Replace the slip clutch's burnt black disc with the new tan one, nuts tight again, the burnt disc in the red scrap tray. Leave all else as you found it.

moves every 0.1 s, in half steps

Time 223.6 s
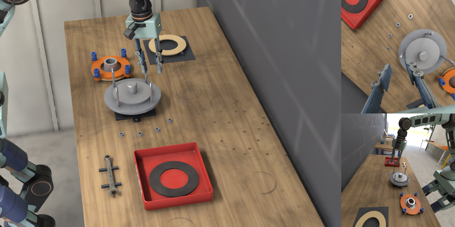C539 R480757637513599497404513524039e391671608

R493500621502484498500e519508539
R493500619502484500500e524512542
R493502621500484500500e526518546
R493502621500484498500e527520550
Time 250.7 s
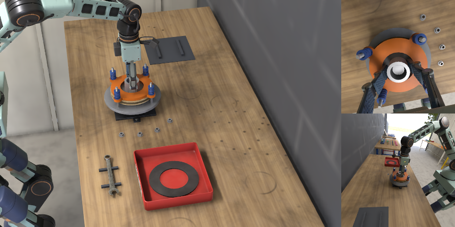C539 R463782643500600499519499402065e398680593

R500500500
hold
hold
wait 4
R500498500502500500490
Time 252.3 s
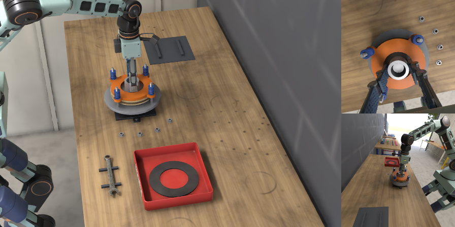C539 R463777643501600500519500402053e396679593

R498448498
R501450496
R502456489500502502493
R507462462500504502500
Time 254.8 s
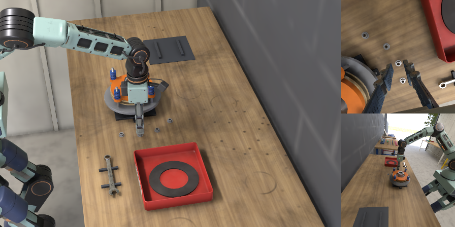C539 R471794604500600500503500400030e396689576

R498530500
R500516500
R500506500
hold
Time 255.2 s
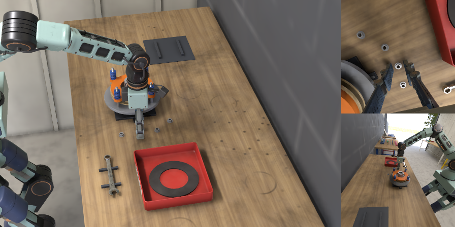C539 R471799603500600500503500400030e397690576

hold
R498500500500502500479
hold
hold
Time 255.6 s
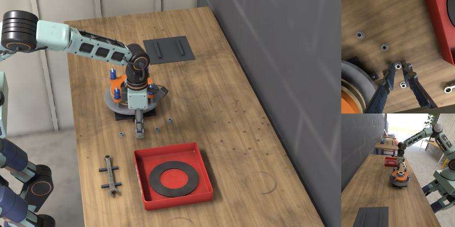C539 R470799604500600500502500400014e397690576

hold
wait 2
R500500500500500500495
R500500500500500500504
hold
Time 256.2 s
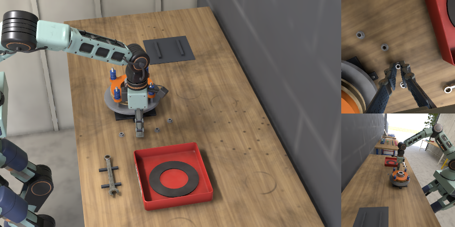C539 R470799604500600500502500400012e397690576

hold
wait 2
R502480500500486500490
R502454500500470500500
R500420498500450500500e475486486
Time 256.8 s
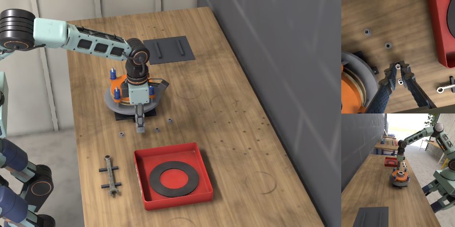C539 R470792604500600500518500402012e396689576

R500394498500432500500
R502380498500424500500
R501386504500422502500
R502404524500416502500e498498500
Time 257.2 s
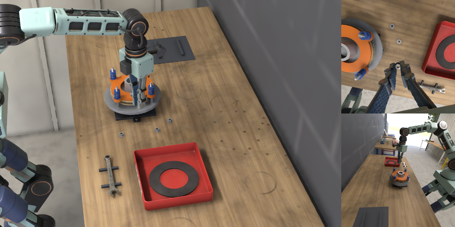C539 R470767604500600500569500428012e389684574

R504430548500412500500e513508504
R505462576500406500500e531516513
R507486598500402500500e545522523
R507498608500402500500e552526529
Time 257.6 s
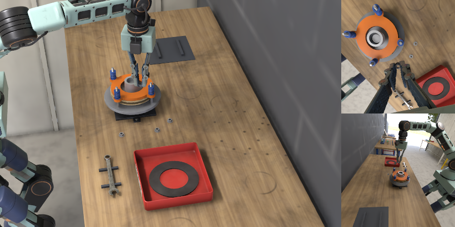C539 R472760622500600500600500492012e395687577

R507500610500400500500e553530535
R506502613502400498500e554532541
R506502613502400498500e553534547
R507500608502402500500e551532556
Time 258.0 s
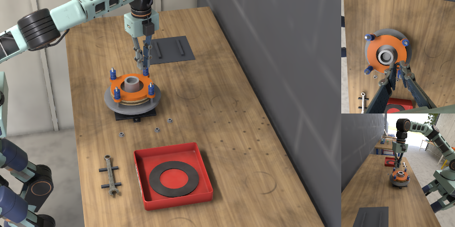C539 R473760647500600500577500563012e407694586

R508502600502408500500e547530559
R504514568500438498500e531524537
R500524533500472498500
R499522508502492500500
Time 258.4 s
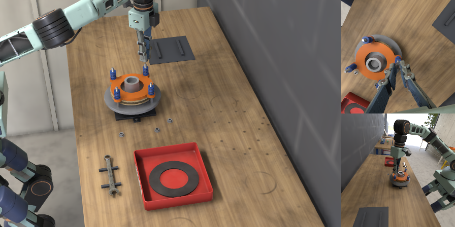C539 R474763659500600500548501588012e415700595

R500516500
R500510498
hold
hold
hold
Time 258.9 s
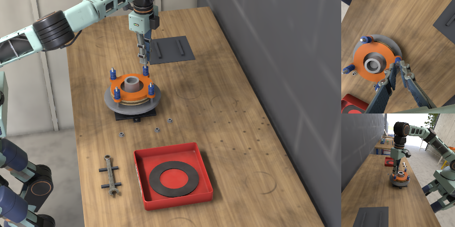C539 R474765659500600500547500588012e415700594

R500500500500500500504
hold
R500504502
R500508502
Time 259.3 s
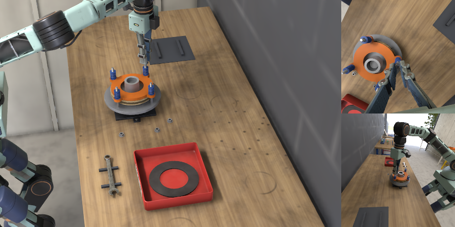C539 R474765659500600500547500588012e415701594

R500510500
R500510500
R500510500
R500510500
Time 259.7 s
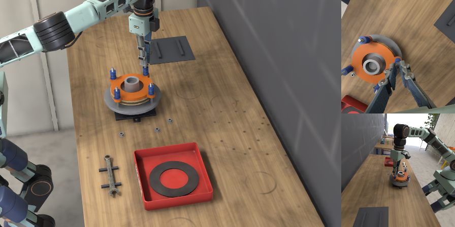C539 R474767659500600500547500588012e415701594

R500508500
hold
hold
R500500502500546500500
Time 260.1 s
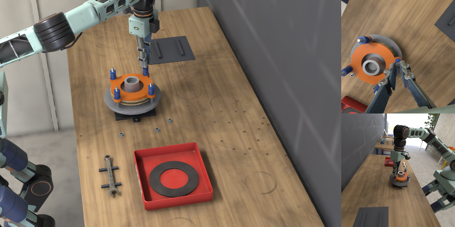C539 R474768659500600500547500588012e415701594

R500500502500592500500e490480510
R500500500500606500500
R500500500500608500500e488474512
R500500500498608502500
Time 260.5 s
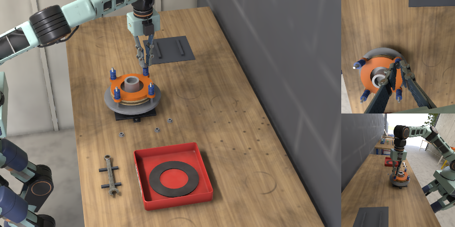C539 R474768659500600501595499532012e413696596

R500500500498610502500
R500500500498608500500e487476517
R500500500498606500500
R500500500500608500500
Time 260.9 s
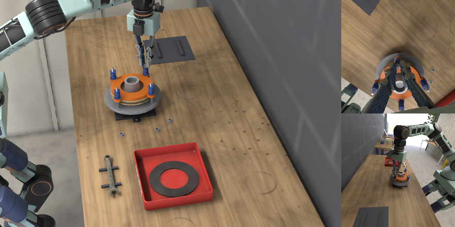C539 R474768659500600500587500451012e410691600

R500500500500608500500e487478519
R500500500498610500500
R500500500498608502500
R500500500500610500500e487480521
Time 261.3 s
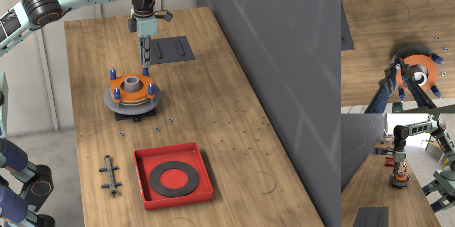C539 R474768659500600500524500403012e407685605

R500500500500610500500
R500500500500610500500
R500500500498608500500e488482524
R500500500498608500500
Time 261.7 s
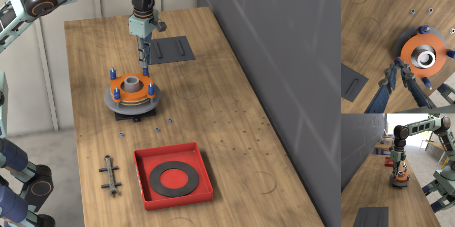C539 R474768659500600500444500417012e404681610

R500500500498608500500
R500502500498608500500e490488522
R500502500498608500500
R500502500500608500500
